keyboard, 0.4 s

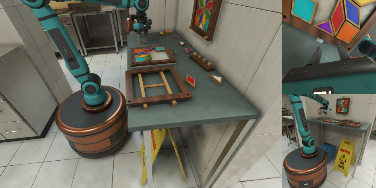R -7 318 955, 0 100 -1, -70 -1 -71, 50. Camera 1232, -4 63 78, 100 6 0

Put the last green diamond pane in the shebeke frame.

> d5 f1 w93 e4 z4
